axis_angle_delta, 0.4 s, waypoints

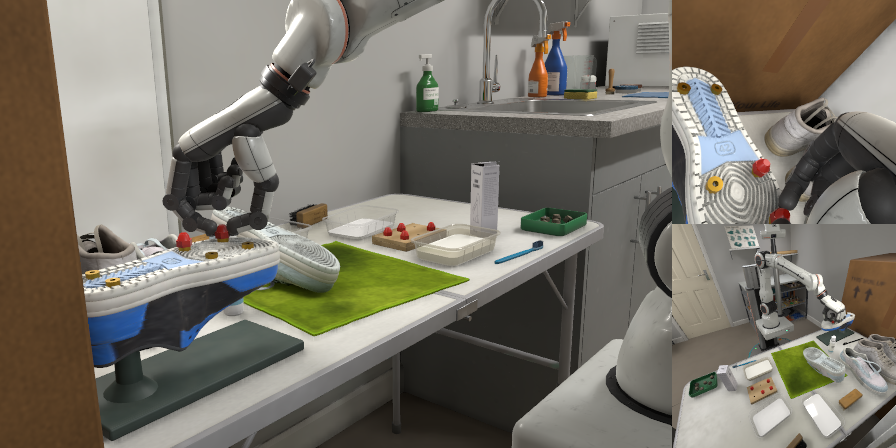R 549 270 855, 3 1 -100, 79 61 3, 1, tips 24 49 154, 26 81 157, 9 62 103, -14 57 91, -30 56 83. Base. Camera -112 767 1072, 66 -71 -24, -74 -67 -3

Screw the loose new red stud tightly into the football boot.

position: -0.1 -0.1 -0.1; rotation: 0.00 0.01 -1.00 10.6; gripper: 0.0; thumb: 0.1 0.6 -0.2; index: 0.1 -0.6 -0.2; middle: 0.0 0.0 -0.3; ring: -0.1 0.1 -0.3; little: 0.1 0.0 -0.1
base: 0.0 0.0 0.0
